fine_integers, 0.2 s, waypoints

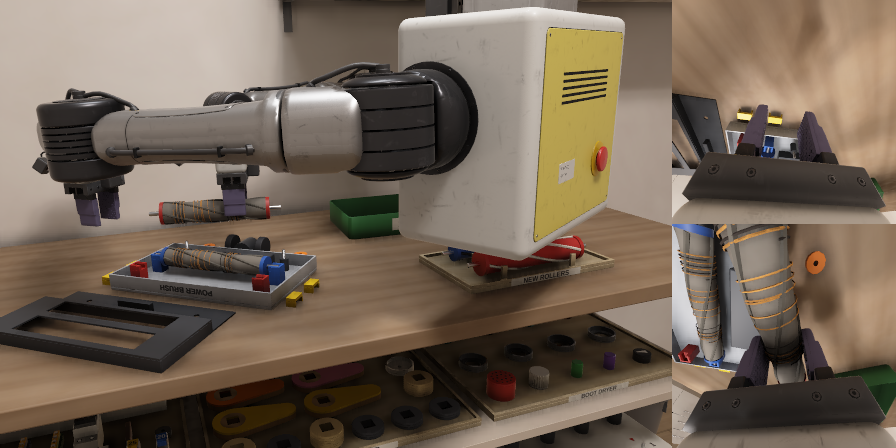R 498 87 105, 0 0 -100, 73 -68 0, 42. L 671 267 99, 1 -1 -100, 36 -93 1, 39. Base. Camera -332 734 352, 64 -72 -27, -75 -66 -3
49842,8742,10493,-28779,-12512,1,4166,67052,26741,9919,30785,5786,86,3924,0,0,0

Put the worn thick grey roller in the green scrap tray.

52680,5236,10493,-28037,-14225,9,3220,67019,26771,9922,30792,5789,79,3924,22,1,-5
